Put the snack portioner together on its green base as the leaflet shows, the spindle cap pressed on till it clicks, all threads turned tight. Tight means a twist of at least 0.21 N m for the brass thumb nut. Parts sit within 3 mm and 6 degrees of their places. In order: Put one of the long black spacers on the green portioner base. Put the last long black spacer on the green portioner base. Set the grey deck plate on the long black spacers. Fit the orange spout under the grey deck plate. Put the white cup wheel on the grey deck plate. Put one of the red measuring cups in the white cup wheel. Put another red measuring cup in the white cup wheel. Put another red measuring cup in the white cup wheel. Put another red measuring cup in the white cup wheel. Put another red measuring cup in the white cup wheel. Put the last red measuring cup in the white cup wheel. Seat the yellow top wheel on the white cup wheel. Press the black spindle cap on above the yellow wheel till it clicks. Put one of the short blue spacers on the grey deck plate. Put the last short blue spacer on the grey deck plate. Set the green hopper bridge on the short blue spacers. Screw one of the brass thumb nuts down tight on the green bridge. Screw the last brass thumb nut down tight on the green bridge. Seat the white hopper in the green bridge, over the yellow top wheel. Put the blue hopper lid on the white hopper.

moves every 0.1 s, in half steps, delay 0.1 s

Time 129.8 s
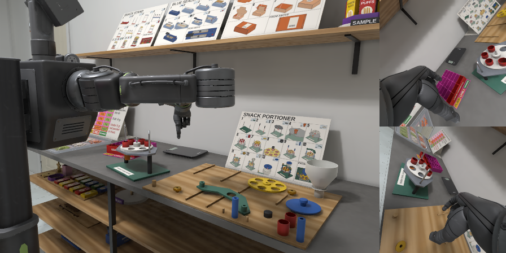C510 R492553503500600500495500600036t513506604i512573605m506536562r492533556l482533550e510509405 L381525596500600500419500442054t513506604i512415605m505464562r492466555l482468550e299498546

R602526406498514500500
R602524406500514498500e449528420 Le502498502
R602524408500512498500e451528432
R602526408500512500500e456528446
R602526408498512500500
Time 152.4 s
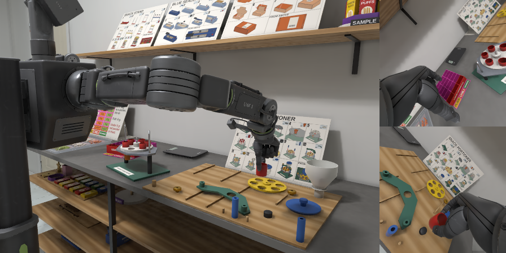C510 R550563454500600500547500588017t513518605i513557605m505538553r492535548l482534543e492505380 L381525596500600500419500442054t513506604i512415605m505464562r492466555l482468550e299498547

R431474623502482500500e542514542
R425474619502482500500
R418474613502482500500
R412474608500482500500
R406472604500482500500
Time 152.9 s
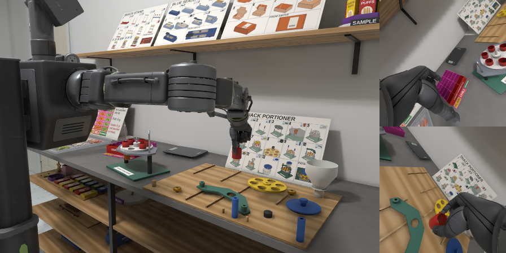C510 R534558480500600500535500594017t513518605i513557605m505538553r492536547l482535543e501507390 L381525596500600500419500442054t513506604i512415605m505464562r492466555l482468550e299498547

R402474600502482502500
R398474594502482502500
R393474588502482500500
R387474585500482500500
R385474581500482500500
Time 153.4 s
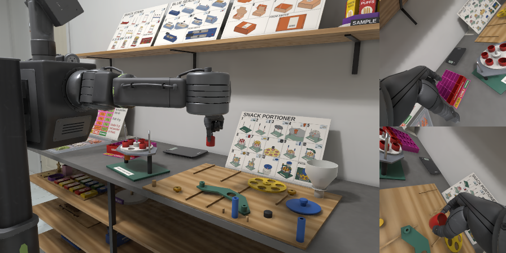C510 R513553501500600500522500598017t513518605i513557605m505538553r492536547l482535543e510510405 L381525596500600500419500442054t513506604i512415605m505464562r492466555l482468550e299498546

R383474577500482500500e534508599
R381474575502482500500e528506607
R381474575502482502500e523500617
R381474575502482502500e517498623
R381474575500482502500
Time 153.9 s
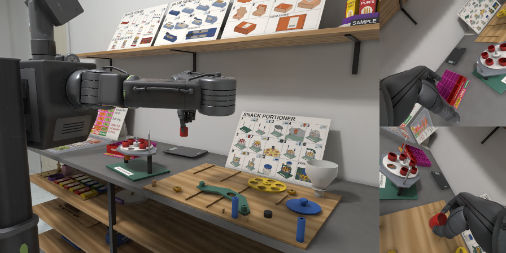C510 R488547518500600500509500600017t513518605i513557605m505538553r492536547l482535543e515511428 L381525596500600500419500442054t513506604i512415605m505464562r492466555l482468550e299498546

R381476573500482500500
R381476573500482500500e489486637
R383482573502482500500e477474633 Le500496500
R383490573502484500500e469462627
R387506571502488500500e459468624
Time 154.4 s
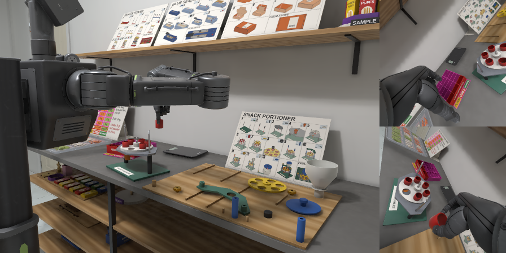C510 R462543534500600499496501600017t513518605i513557605m505538553r492536547l482535543e512507457 L381525596500600500419500441054t513506604i512415605m505464562r492466555l482468550e299498546

R391518568e449478620
R398538564
R410560556
R428580545
R447598532
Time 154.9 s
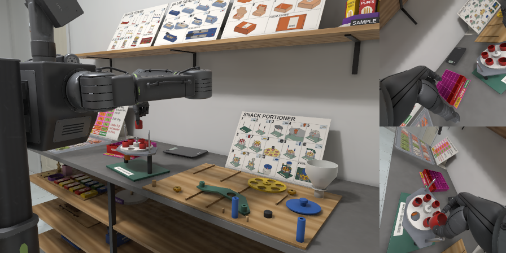C510 R440550548501600499492501600016t513518605i513557605m505538553r492536547l482535543e501508480 L380525596500600500419500442054t513506604i512415605m505464562r492466555l482468550e299498546

R467598519502500502500
R482588507
R494564500
R500536498
hold
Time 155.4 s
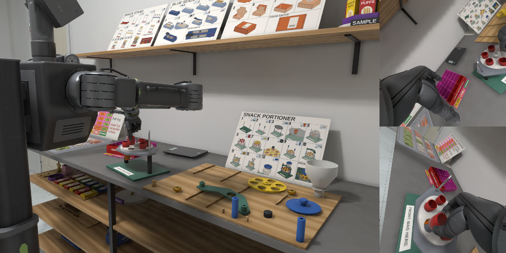C510 R434568552500600500492500600016t513518605i513557605m505538553r492536547l482535543e497518484 L381525596500600500419500442054t513506604i512415605m505464562r492466555l482468550e299498546

hold
hold
hold
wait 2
R504498496
R506498496
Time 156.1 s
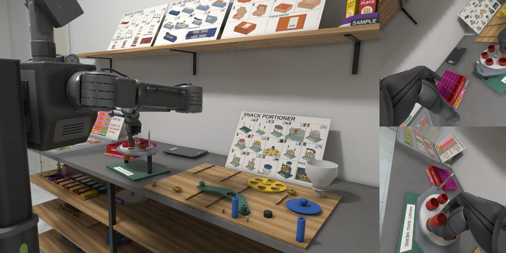C510 R434569552500600500492500600016t513518605i513557605m505538553r492536547l482535543e498518484 L380525596500600500419500442054t513506604i512415605m505464562r492466555l482468550e299498546

hold
hold
hold
R496504498498500498500
R494510498498500496500e488496512
R494516498
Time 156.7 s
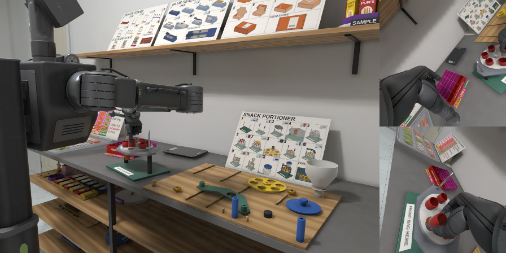C510 R434569552501600499492501600016t513518605i513557605m505538553r492536547l482535543e497518484 L381525596500600500419500442054t513506604i512415605m505464562r492466555l482468550e299498546

R498518496
R500520496
R500518496
R500512498
Rt500512497l500501500
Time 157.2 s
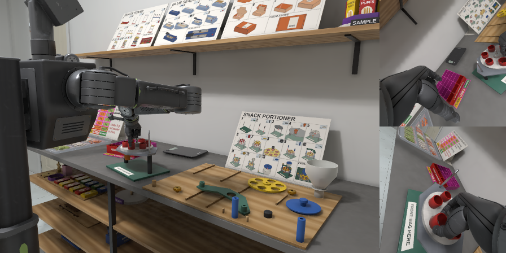C510 R433573552502600499492501600016t513518605i513557605m505538553r492536547l482535543e496520485 L381525596500600500419500442054t513506604i512415605m505464562r492466555l482468550e299498546

hold
hold
Rt500509498i501492498
R502498496t500503500i500497500
Rt500499500i500501500
